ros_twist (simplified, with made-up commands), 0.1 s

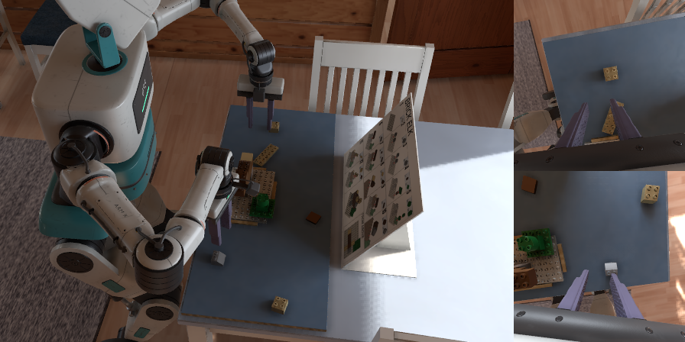R 332 -185 95, 0 1 -100, -38 -93 -1, 45. L 419 235 85, 0 0 -100, 99 -12 0, 45. Base. Camera 438 -1028 1224, -1 68 -73, 100 3 1

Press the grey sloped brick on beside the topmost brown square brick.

right_twist: {linear: {x: -0.012, y: -0.063, z: -0.065}, angular: {x: -0.11, y: 0.03, z: 0.55}}
right_gripper: {position: 0.045}
left_twist: {linear: {x: 0.000, y: 0.000, z: 0.000}, angular: {x: 0.00, y: 0.00, z: 0.00}}
left_gripper: {position: 0.045}
cmd_vel: {linear: {x: 0.000, y: 0.000}, angular: {z: 0.00}}
